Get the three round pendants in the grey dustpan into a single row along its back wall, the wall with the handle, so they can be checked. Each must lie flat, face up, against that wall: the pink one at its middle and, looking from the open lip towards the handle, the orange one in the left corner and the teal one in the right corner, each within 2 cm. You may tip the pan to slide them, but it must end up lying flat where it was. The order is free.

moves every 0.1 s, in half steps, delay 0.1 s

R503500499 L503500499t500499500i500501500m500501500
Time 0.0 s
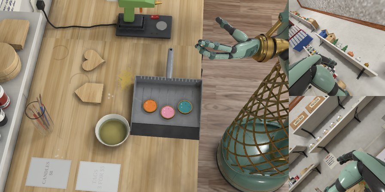C562 R543759494445484418420482558081t513490603i518589604m503590605e600723528 L532689388416487553549523584081t513510603i518411604m503411605e595719335

L496524500493502495500t500491501i500509501m500509500
L485562500480508485500t500489501i500513501m500512500e497536486
L478586502474510478500t500486501i500513501m500512500e497546481
L478592502472510478500t500488500i500512500m500512500e500542485
L476592501471510477500t500488500i500511500m500512500
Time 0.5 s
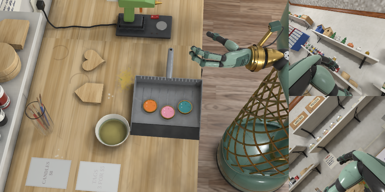C562 R543759494445484418420482558081t513490603i518589604m503590605e600723528 L528706388419507558558530576057t513496605i518427606m503425605e594727332

L475590503471510477500t500488500i500510500m500512500
L476590505472512478500t500488500i500511500m500512500
L478592506473512476500t500490500i500505500m500505500
L478592506471510477500t500497500i500506500m500505500
L477590503471510477500i500502500m500501500
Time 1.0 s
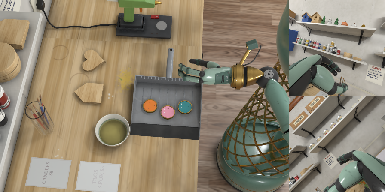C562 R543759494445484418420482558081t513490603i518589604m503590605e600723528 L521732390431540560572534561029t513481605i518440606m504439605e594734330

L474590504472510478500t500494498i500507498m500504499
L476592505472510478500t500499500i500502500m500501500
L476592505477512482500t500492498i500505499m500503499
L474592504488516486500t501487497i500508498m500504499
L475594503496518490500t500501500i500498500m500501500
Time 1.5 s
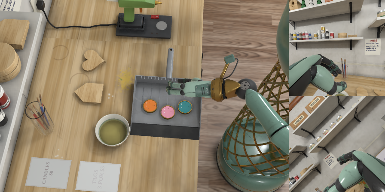C562 R543759494444484418420482558081t513490603i518589604m503590605e600723528 L513758391447563556584531545016t513474603i518447604m504443604e589735332

L478594502497520492500
L477592503497520492500
L475592503497520492500t500504501
L475594503497518492500
L474594504497518492500
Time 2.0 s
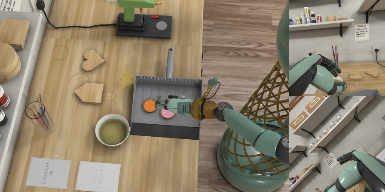C562 R543759494444484418420482558081t513490603i518589604m503590605e600723528 L506785392463569563593525527024t513479604i518443605m504443605e581740335

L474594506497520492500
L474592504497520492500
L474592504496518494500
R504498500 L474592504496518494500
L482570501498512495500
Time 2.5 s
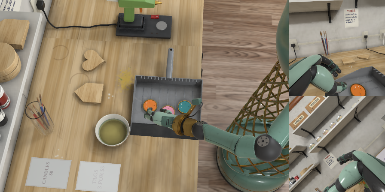C562 R543759494444484418420482558081t513490603i518589604m503590605e601723528 L499811394481573566598519507024t513479604i518443605m504443605e574759344

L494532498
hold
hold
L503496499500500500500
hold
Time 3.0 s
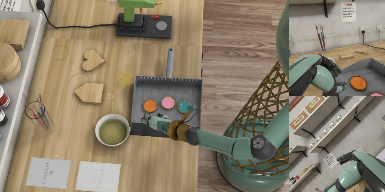C562 R543758494445484418420482558081t513490603i518589604m503590605e601723528 L499815394483574566598518506024t513479604i518443605m504443605e574764346

hold
L501504503
L500524515
L498544530502500501500
L498548530
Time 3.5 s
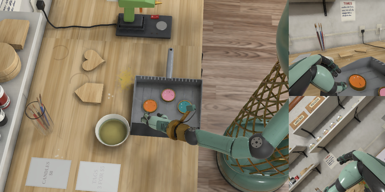C562 R543758494445484418420482558081t513490603i518589604m503590605e601723528 L498820397483573566598518505024t513479604i518443605m504443605e573769349

L499540523
L500524526500498500500
L496508535500496500500
L491500548500490500500
L488498560502484501500
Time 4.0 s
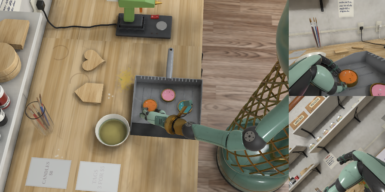C562 R543758494445484418420482558081t513490603i518589604m503590605e601723528 L496826406481573566598517509024t513479604i518443605m504443605e570773357

L488498564502482501500
L487498562502482501500e473498554
L489498552
L493500538500496500500
L496498520
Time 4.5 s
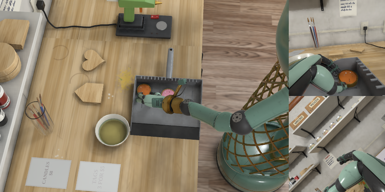C562 R543759495444484418420482558081t513490603i518589604m503590605e601723528 L491826422473572564596517521024t513479604i518443605m504443605e564772369

L500496504502500501500
L507482483502508501500
L517470459500516500500
L546474448497526501500
L577488445496532500500
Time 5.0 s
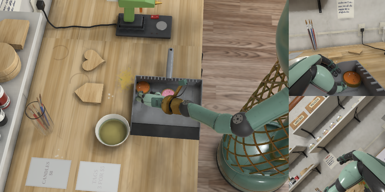C562 R543759495445484418420482558081t513490603i518589604m503590605e601723528 L496822416480572566598518510024t513479604i518443605m504443605e565769360

L590496444494534498500
L586498449496534498500
L554498468498524499500
L520500489
hold
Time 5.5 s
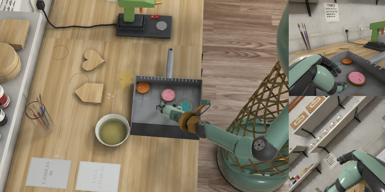C562 R543758494445484418420482558081t513490603i518589604m503590605e601723528 L512821406495575566598517487024t513479604i518443605m504443605e576767346

hold
hold
hold
L507498499
L508498497
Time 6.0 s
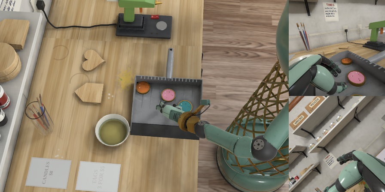C562 R543759494445484418420482558081t513490603i518589604m503590605e601723528 L512821407496575567598517487024t513479604i518443605m504443605e576767346

hold
L503500499
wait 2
L500518515
L500534530
L502526536
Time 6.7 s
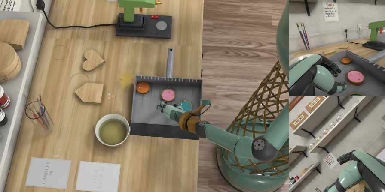C562 R543759494445484418420482558081t513490603i518589604m503590605e601723528 L513824409496575567598517487024t513479604i518443605m504443605e575771349

L501510533
L501500539500504500500
L501498544500506500500
L502498531
L502496512500504500500
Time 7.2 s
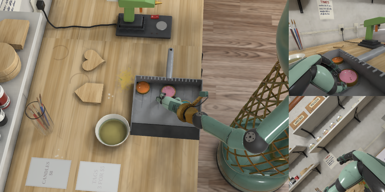C562 R543759494445484418420482558081t513490603i518589604m503590605e601723528 L512826419498575567597517484024t513479604i518443605m504443605e571771354

L500482485500510500500
L502470460499516502500
L521476433499520502500
L545490419498522499500
L554496412497524501500
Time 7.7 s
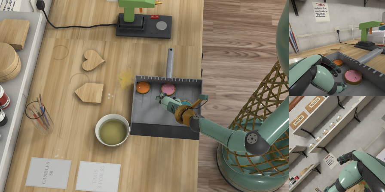C562 R543759495445484418420482558081t513490603i518589604m503590605e601723528 L515822410506575566594517472024t513479604i518443605m504442605e576769346

L552498418497522501500
L532498448498514499500
L513500484
hold
hold
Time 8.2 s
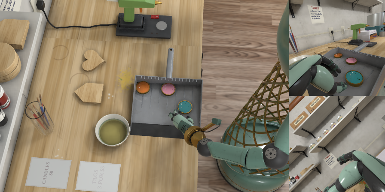C562 R543758494445484418420482558081t513490603i518589604m503590605e601723528 L524821396514576563590517460024t513479604i518443605m504442605e582767341

hold
hold
L507516505
L507530514
L509524525501504503500
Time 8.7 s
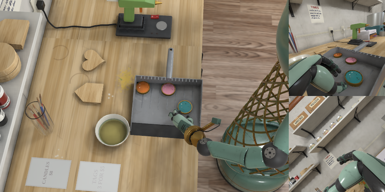C562 R543758494445484418420482558081t513490603i518589604m503590605e601723528 L524824397514576563590516460024t513479604i518443605m504442605e582769342

L513510536499508502500
L516502546500518500500
L520500552500528500500
L521498554500534500500
L521498554500534500500
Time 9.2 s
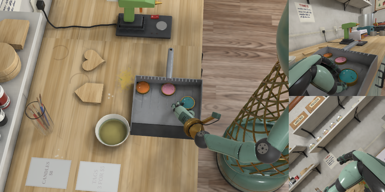C562 R543759494445484418420482558081t513490603i518589604m503590605e601723528 L528826409524576560582517446024t513479604i518443605m504442605e576771348

L520500545500524500500
L518500536500512500500
L515498521
L509498510
hold
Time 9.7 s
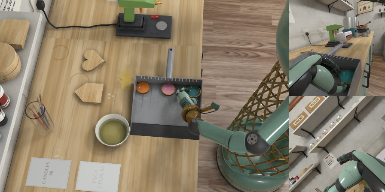C562 R543759495445484418420482558081t513490603i518589604m503590605e601723528 L532826419533576556573517434024t513479604i518443605m503442605e573772352

L504500500
hold
hold
L492482482t500504500i500495500m500495500
L481462462t500513500i500487500m500486500
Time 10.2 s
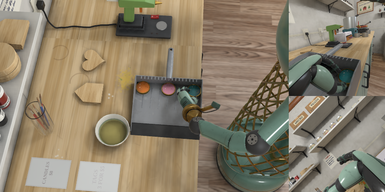C562 R543759495445484418420482558081t513490603i518589604m503590605e601723528 L531825418533576556573517434026t513480604i518442605m503441605e573771351

L481444451500494500500t500521500i500480500m500479500
L486436444500486500500t500524500i500475500m500475500
L491432442500484500500t500521499i500481499m500480500
L491432442500484500500
L491432444500486500500i500497499m500496500
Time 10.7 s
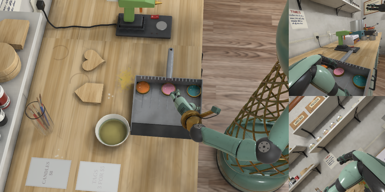C562 R543758494445484418420482558081t513490603i518589604m503590605e601723528 L527808403526577559580517443081t513509604i518413605m503411606e578759340

L491432444502486501500
L490432446502484501500
L491436449500486500500
L496460468501492498500
hold
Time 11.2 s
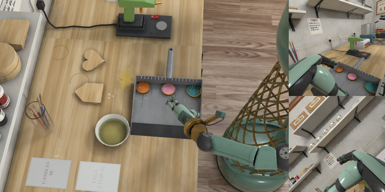C562 R543758494445484418420482558081t513490603i518589604m503590605e601723528 L524792390519576562587517453081t513511603i518411604m503411606e585751334

L502500501500500500500
R502500501
hold
hold
hold
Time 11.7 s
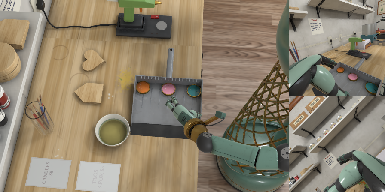C562 R543759494445484418420482558081t513490603i518589604m503590605e601723528 L524792390519576562587517453081t513511603i518411604m503411606e585751334

hold
hold
hold
hold
hold
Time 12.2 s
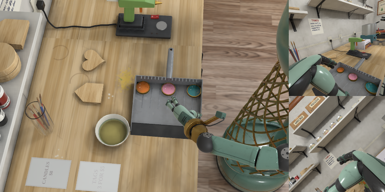C562 R543758494445484418420482558081t513490603i518589604m503590605e601723528 L524792390519576562587517453081t513511603i518411604m503411606e585751334

done
